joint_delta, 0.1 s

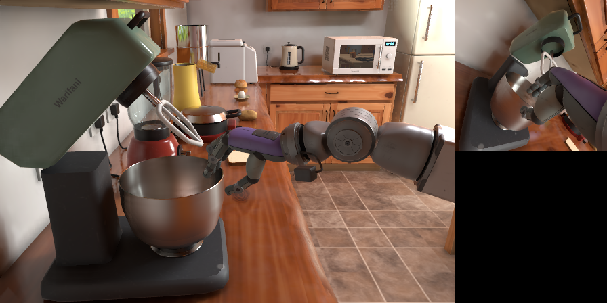R joints -67 101 41 -2 -30 3, 324 663 212, 23 51 -83, 35 75 56, 32, tips 15 24 122, 21 71 123, 4 71 123, -13 71 120, -27 73 107. Torso joints 638. Camera -234 637 477, 93 2 -36, 2 -100 -1

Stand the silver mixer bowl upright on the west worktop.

R500497508502480499490t500506500i500491499m500495500r500494500l500493500
